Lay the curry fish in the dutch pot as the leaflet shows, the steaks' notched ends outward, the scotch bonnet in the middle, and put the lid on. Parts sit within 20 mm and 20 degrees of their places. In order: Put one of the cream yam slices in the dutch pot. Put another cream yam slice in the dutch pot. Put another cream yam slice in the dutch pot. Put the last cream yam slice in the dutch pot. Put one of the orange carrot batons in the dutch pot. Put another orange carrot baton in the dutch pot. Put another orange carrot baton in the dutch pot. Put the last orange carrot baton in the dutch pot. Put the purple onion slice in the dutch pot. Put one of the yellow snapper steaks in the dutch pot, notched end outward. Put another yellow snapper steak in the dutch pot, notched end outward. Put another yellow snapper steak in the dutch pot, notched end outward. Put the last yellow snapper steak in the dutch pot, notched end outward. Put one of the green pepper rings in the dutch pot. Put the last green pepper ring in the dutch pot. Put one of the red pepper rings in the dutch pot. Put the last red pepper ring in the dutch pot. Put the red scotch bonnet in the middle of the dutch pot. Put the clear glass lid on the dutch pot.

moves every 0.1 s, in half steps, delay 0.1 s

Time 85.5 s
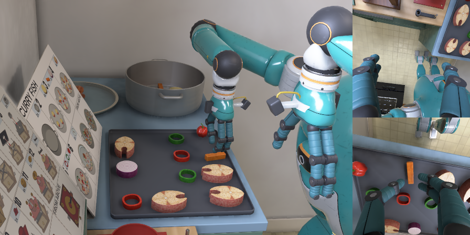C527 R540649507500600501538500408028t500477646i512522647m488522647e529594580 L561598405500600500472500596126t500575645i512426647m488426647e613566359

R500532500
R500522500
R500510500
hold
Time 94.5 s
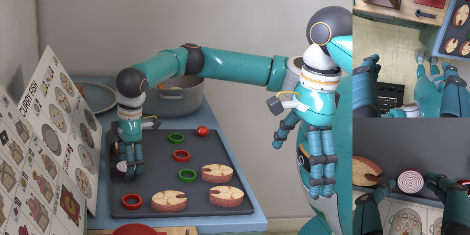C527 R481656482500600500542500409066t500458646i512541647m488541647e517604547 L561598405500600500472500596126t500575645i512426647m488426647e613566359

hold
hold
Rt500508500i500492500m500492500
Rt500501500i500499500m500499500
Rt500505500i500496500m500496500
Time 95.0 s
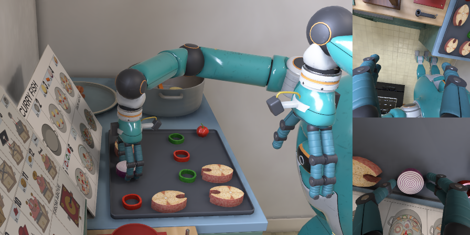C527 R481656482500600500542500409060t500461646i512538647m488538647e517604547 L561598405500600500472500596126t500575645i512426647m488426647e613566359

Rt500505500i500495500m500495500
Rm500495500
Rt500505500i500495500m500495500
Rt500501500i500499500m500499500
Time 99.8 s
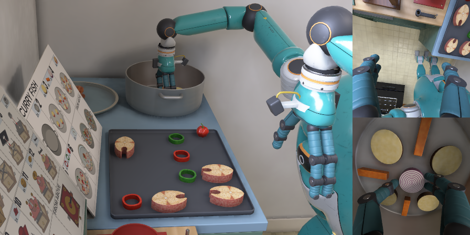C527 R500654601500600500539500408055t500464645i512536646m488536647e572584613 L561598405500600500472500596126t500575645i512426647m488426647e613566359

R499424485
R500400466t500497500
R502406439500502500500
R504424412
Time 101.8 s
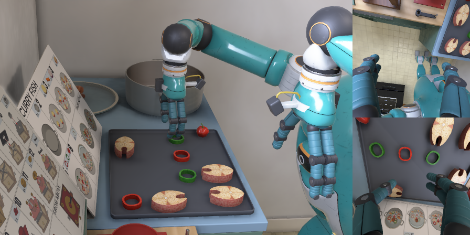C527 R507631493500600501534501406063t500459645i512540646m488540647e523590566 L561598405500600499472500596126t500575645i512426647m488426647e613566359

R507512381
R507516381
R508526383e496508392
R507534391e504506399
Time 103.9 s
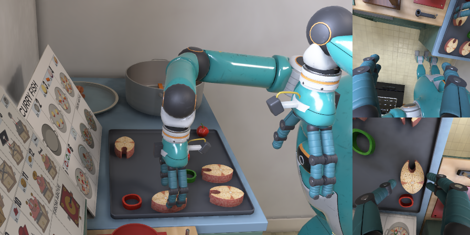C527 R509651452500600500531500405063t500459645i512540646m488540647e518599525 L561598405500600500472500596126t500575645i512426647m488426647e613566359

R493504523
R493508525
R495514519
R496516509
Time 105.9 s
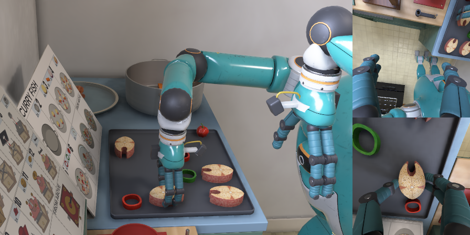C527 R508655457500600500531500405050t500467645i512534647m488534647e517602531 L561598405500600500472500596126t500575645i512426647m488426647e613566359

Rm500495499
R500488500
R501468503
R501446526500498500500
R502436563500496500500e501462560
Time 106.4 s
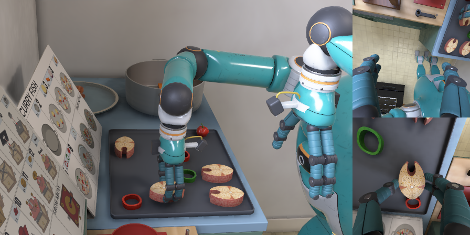C527 R508651458500600500531500405049t500467645i512534647m488534647e518600531 L561598405500600500472500596126t500575645i512426647m488426647e613566359

R501438592500494500500e503464587
R501450610501492498500e509474602
R504468615501490498500e515486606
R503474617501488498500e523492609
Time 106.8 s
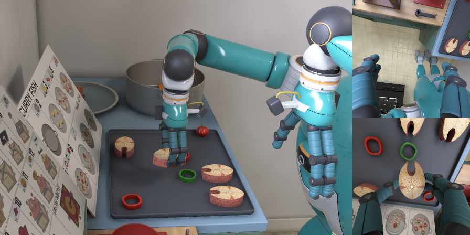C527 R508639478499600500536500407049t500467645i512534647m488534647e518594548 L561598405500600500472500596126t500575645i512426647m488426647e613566359

R503476617501488498500e533492611
R504480619501488498500e541490605
R504480619501486498500e551486603
R504482619501486498500
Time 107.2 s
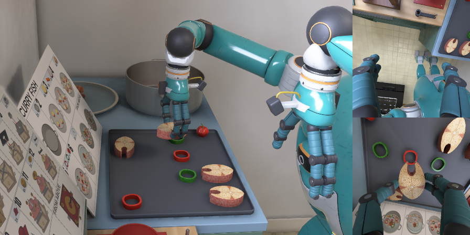C527 R508634504499600499545500410049t500467645i512534647m488533647e525591572 L561598405500600500472500596126t500575645i512426647m488426647e613566359

R504480619501486498500
R503480621501484498500
R504482619501484498500
R505482617501486498500
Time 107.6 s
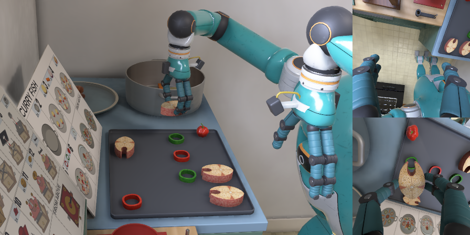C527 R509630531499600499555500416049t500467645i512534647m488533647e540589593 L561598405500600500472500596126t500575645i512426647m488426647e613566359

R505480617501486498500
R503480621501484498500
R503480621503484499500
R505480617503486499500
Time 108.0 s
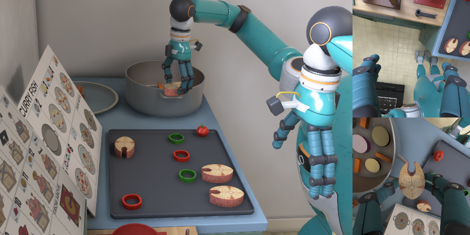C527 R510626557500600499564500423049t500467645i512534647m488533647e558585607 L561598405500600500472500596126t500575645i512426647m488426647e613566359

R504482619500486500500
R506484620500484500500e563490520
R506488620501486498500
R504496619501488498500
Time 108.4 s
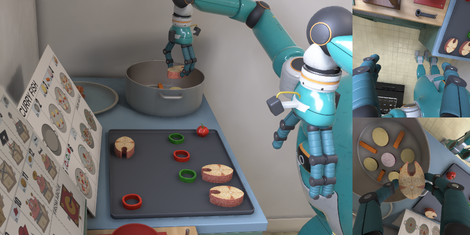C527 R510622583500600499572500431049t500467645i512534647m488533647e574582613 L561598405500600500472500596126t500575645i512426647m488426647e613566359

R505512617502488501500
R504530613502488501500
R504556598502488501500
R503582576500490500500
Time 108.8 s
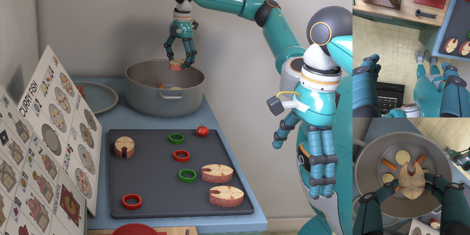C527 R511627608500600500578500437049t500467645i512534647m488533647e583581615 L561598405500600500472500596126t500575645i512426647m488426647e613566359

R504592553500492500500
R503582527502496501500
R501566509
R499548502e497510503
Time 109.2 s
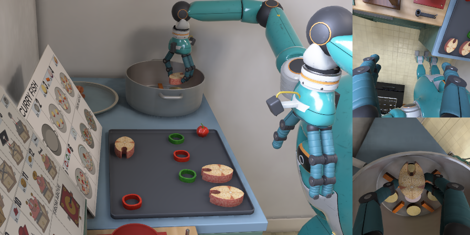C527 R511645617500600500580500441049t500467645i512534647m488533647e585580615 L561598405500600500472500596126t500575645i512426647m488426647e613566359

R500532500
R501518498
R501510498
R500504500
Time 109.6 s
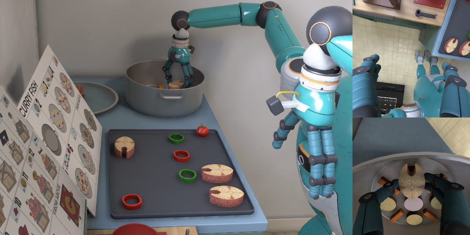C527 R511651617500600500580500440049t500467645i512534647m488533647e584582616 L561598405500600500472500596126t500575645i512426647m488426647e613566359

hold
hold
R500500500
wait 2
Rt500504500i500496499m500497500
R500498500t500502500i500498500m500499500
Rt500499500i500501500m500501500
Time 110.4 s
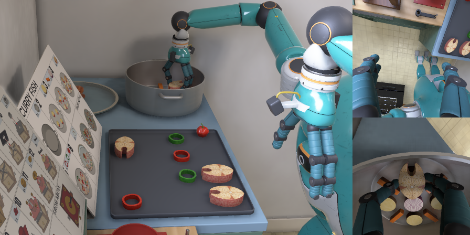C527 R511652617500600500580500440050t500467645i512534647m488534647e584582616 L561598405500600500472500596126t500575645i512426647m488426647e613566359

R500494500t500498500i500502500m500502500
R500478500t500497500i500503500m500503500
R500456496t500496500i500504500m500504500
R503428482498504499500t500492500i500507500m500507500
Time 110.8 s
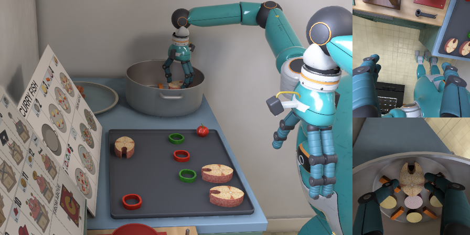C527 R511648617500600500580500440055t500464645i512536647m488536647e585582616 L561598405500600500472500596126t500575645i512426647m488426647e613566359

R508410462498510499500m500505500
R513418432500512500500
R518440406503514499500i500501500
R523464393501518498500
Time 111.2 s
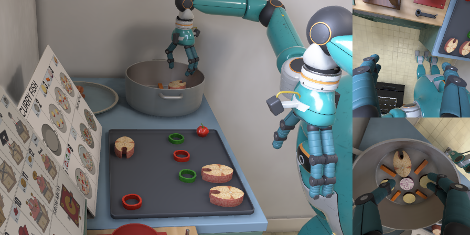C527 R513632609500600500577500436067t500458645i512542647m488541647e587580615 L561598405500600500472500596126t500575645i512426647m488426647e613566359

R525482390500520500500
R524494385500520500500e483506500
R525502383498522499500
R522506384498522499500
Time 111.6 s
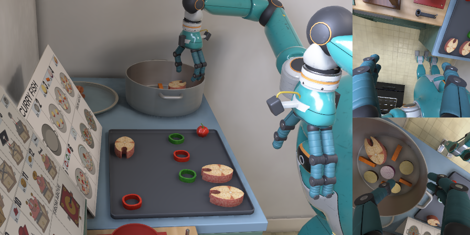C527 R519627582500600501565501424067t500457645i512542647m488541647e585580615 L561598405500600500472500596126t500575645i512426647m488426647e613566359

R523508383498522499500
R525508383497524501500
R525508383497526501500
R525508383500524500500
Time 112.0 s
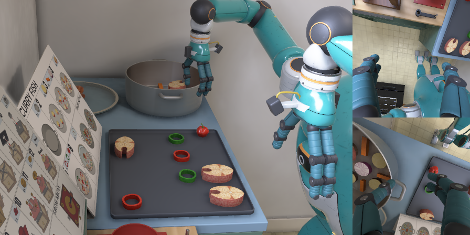C527 R525629557500600500551500414068t500457645i512542647m488541647e575581613 L561598405500600500472500596126t500575645i512426647m488426647e613566359

R525508383500524500500
R525508383497524501500e395520445
R525508383498524499500e394514430
R525508383498522499500
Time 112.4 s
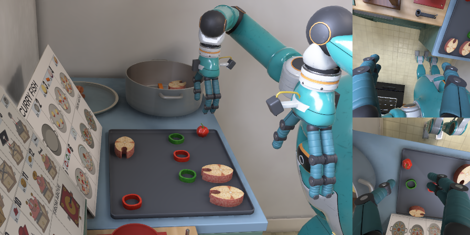C527 R531630532500600500535500406068t500457645i512542647m488541647e553586604 L561598405500600500472500596126t500575645i512426647m488426647e613566359

R525510383498522499500
R524512385497520501500
R526518386499518502500
R525526388499516502500e438506382
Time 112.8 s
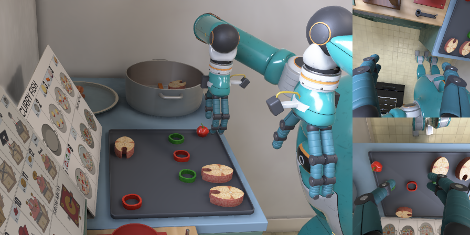C527 R537633506500600500520500402068t500457645i512542647m488541647e531588582 L561598405500600500472500596126t500575645i512426647m488426647e613566359

R524534396498514499500e455508389
R519540422498508499500e469516418
R512542451e483520449
R504534478497502501500
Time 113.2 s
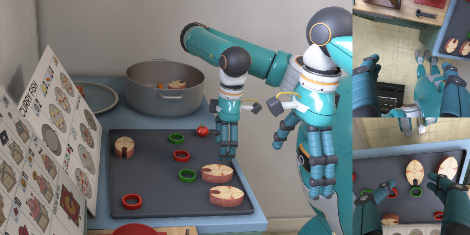C527 R542641487501600501512501401068t500457645i512542647m488541647e521591559 L561598405500600500472500596126t500575645i512426647m488426647e613566359

R500522494
R500510500
hold
hold
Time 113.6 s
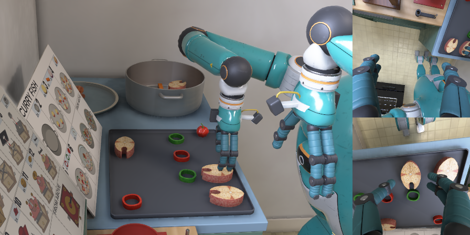C527 R542645485500600500512500401068t500457645i512542647m488541647e520593556 L561598405500600500472500596126t500575645i512426647m488426647e613566359

R499518502500498500500
R499538504502496501500
R499544502
R500540500
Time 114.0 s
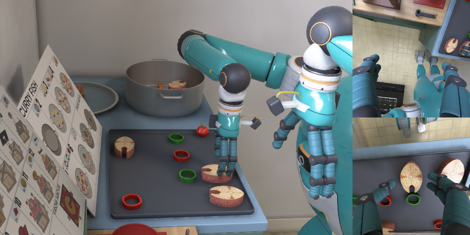C527 R542650485500600500513500401068t500457645i512542647m488541647e519596556 L561598405500600500472500596126t500575645i512426647m488426647e613566359

R500532500
R500520500
R500510500
hold
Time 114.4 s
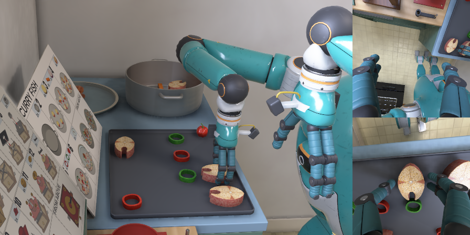C527 R542656485500600500513500401068t500457645i512542647m488541647e519600556 L561598405500600500472500596126t500575645i512426647m488426647e613566359

hold
Rt500504500i500496500m500496500
Rt500512500i500488500m500488500
Rt500512500i500488500m500488500
Rt500502500i500498500m500498500
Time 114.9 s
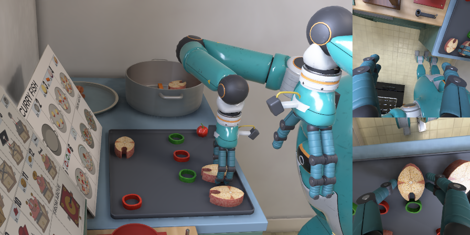C527 R542656485500600500513500401054t500464646i512535647m488535647e519600556 L561598405500600500472500596126t500575645i512426647m488426647e613566359

Rt500504499i500499499m500497499
Ri500499499
Rt500506499i500496499m500494499
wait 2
R500476500t500506499m500494499
R499448504498500499500
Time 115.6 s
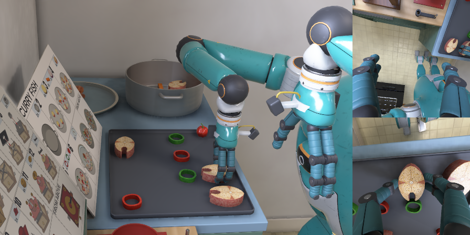C527 R542656485500600500513500401050t500466645i512532646m488534647e519600556 L561598405500600500472500596126t500575645i512426647m488426647e613566359

R490418520498504499500
R481400540501510498500
R470408568501514498500e534450573
R460432590500514500500e546466594
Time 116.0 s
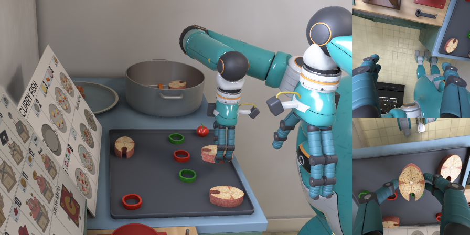C527 R540640490500600500510500400049t500467645i512532646m488534647e521591561 L561598405500600500472500596126t500575645i512426647m488426647e613566359

R454454604500516500500e556482607
R452472610503518499500e562492603
R450484614503518499500e570496597
R450494614500520500500e576500589
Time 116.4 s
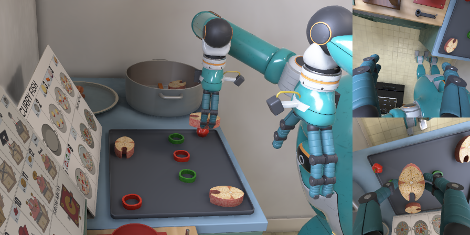C527 R530629511500600499498499400049t500467645i512532646m488534647e533586584 L561598405500600500472500596126t500575645i512426647m488426647e613566359

R450498616500522500500e579498579
R448500615502522501500e575494563
R450502614502522501500e569494550
R450500614502522501500
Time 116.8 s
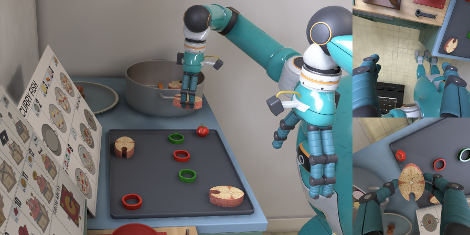C527 R519628536501600499482499402049t500467645i512532646m488534647e550586602 L561598405500600500472500596126t500575645i512426647m488426647e613566359

R450500614502522501500
R450502614503520499500
R450500614503520499500
R450502614502520501500
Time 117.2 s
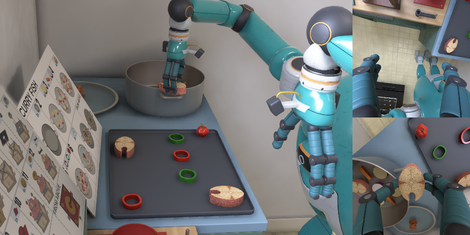C527 R507628561501600499466500406049t500467645i512532646m488534647e562585609 L561598405500600500472500596126t500575645i512426647m488426647e613566359

R450504614502520501500
R449506613502520501500
R450514609502518501500
R453526608502516501500
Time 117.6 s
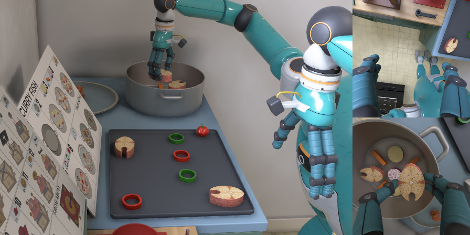C527 R496628586501600499452500412049t500467645i512532646m488534647e564585610 L561598405500600500472500596126t500575645i512426647m488426647e613566359

R455546603502514501500
R460562588502512501500
R472570558
R484572530502504501500
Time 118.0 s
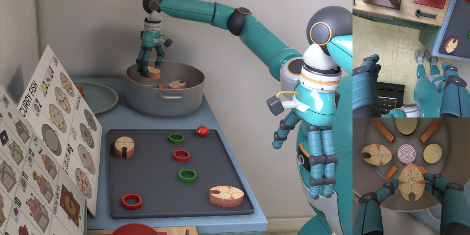C527 R486637608501600499443500418049t500467645i512532646m488534647e559588609 L561598405500600500472500596126t500575645i512426647m488426647e613566359

R495560509
R497542501
R498526499
R501516498
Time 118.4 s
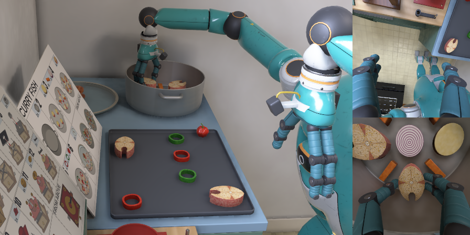C527 R484650612501600500441501419049t500467645i512532646m488534647e558591608 L561598405500600500472500596126t500575645i512426647m488426647e613566359

R501508498
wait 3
Rt500504500m500496500
R500498500t500501500i500499500m500499500
Rt500499500i500501500m500501500
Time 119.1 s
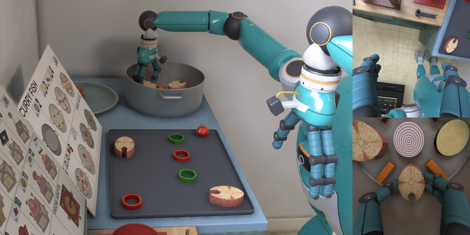C527 R484652612501600500442500419050t500466646i512532646m488533647e558591609 L561598405500600500472500596126t500575645i512426647m488426647e613566359

R500494500t500498500i500502500m500502500
R500478500t500497500i500504500m500503500
R499456497499500502500t500496500i500505500m500504500
R499428487499506502500t500495500i500506500m500505500
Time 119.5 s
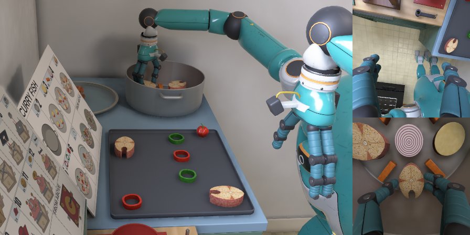C527 R484649612501600500442500419055t500463646i512535646m488536647e558591609 L561598405500600500472500596126t500575645i512426647m488426647e613566359

R498406471500512500500t500496500
R495412445500518500500
R492430420500522500500
R493454401500524500500t500499500
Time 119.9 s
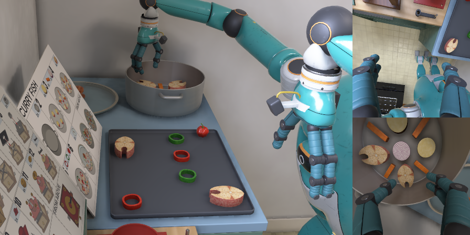C527 R483631603500600499434499425064t500459646i512539646m488540647e557589607 L561598405500600500472500596126t500575645i512426647m488426647e613566359

R492474392502526501500
R491490389502528501500
R490500385500530500500
R491508388500532500500e462506471
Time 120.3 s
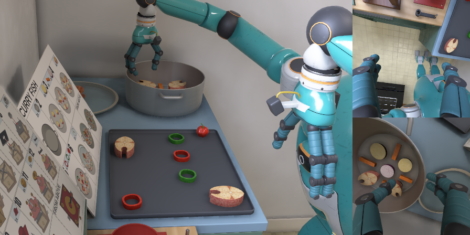C527 R482625580499600500420500440064t500459646i512540646m488540647e550590603 L561598405500600500472500596126t500575645i512426647m488426647e613566359

R491514388500532500500e458504465
R492514386499532502500
R492514386499532502500
R493516388499530502500
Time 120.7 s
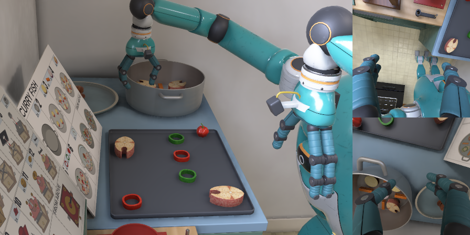C527 R481628555500600500408500461064t500459646i512540646m488540647e541592596 L561598405500600500472500596126t500575645i512426647m488426647e613566359

R493516388500530500500
R492518390500528500500
R491524389499526502500e455510434
R492532392499522502500e461512434
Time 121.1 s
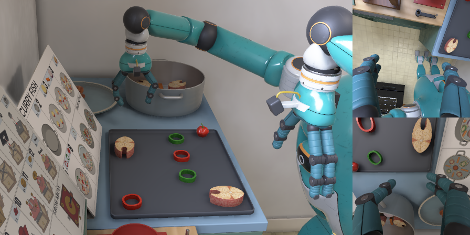C527 R479632530500600500402500482064t500459646i512540646m488540647e530595583 L561598405500600500472500596126t500575645i512426647m488426647e613566359

R494540397499518502500e463518433
R496546426499510502500e475518452
R497542456497504501500e488518476
R499534480498502499500
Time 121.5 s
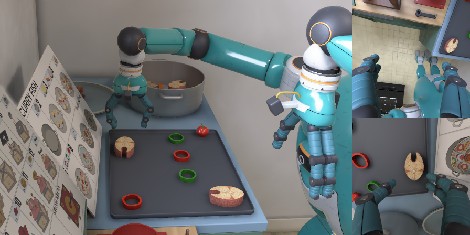C527 R478641512500600501400500493064t500458646i512540646m488540647e523598569 L561598405500600500472500596126t500575645i512426647m488426647e613565359

R500522494
R500508500
hold
R500500500
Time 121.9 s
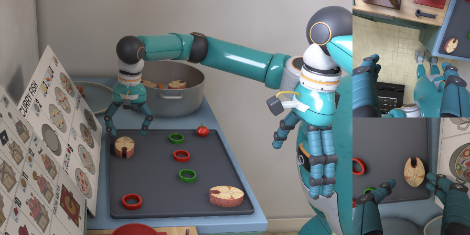C527 R478645510500600500400500493064t500458646i512540646m488540647e522601568 L561598405500600500472500596126t500575645i512426647m488426647e613566359

hold
R498502499
R497506497
R494512493
R494520493
R496524494
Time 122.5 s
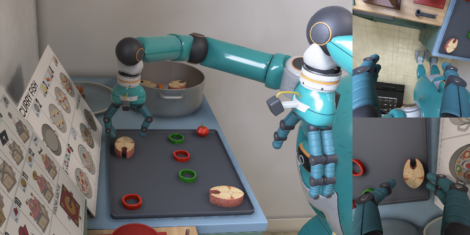C527 R477646509500600500400500493064t500458646i512540646m488540647e522601567 L561598405500600500472500596126t500575645i512426647m488426647e613566359

R497522497
R498520499
R500514500
R502510501
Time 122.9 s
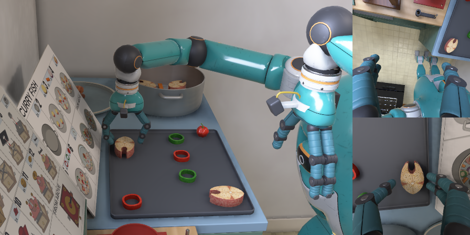C527 R477651508500600500400500493064t500458646i512540646m488540647e521604567 L561598405500600500472500596126t500575645i512426647m488426647e613566359

R508506501
R515504501
R515508501
R512514502500498500500
